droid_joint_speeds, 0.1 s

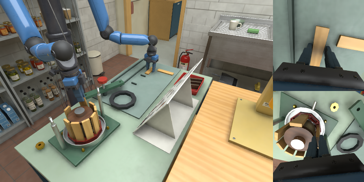R joints -13 22 87 3 -103 -41, 569 -94 966, 9 7 -99, -81 58 -3, 9. L joints 46 6 83 0 -89 -113, 351 496 823, 0 0 -100, 92 39 0, 39. Torso joints 781. Base. Camera 1174 -204 1420, -66 45 -60, 57 82 -1

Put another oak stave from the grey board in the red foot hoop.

[-0.04, 0.09, -0.13, -0.07, -0.06, 0.02, 0.94, 0.00, 0.01, -0.02, 0.00, 0.01, 0.00, 0.79, 0.000, 0.000, 0.000, 0.00]
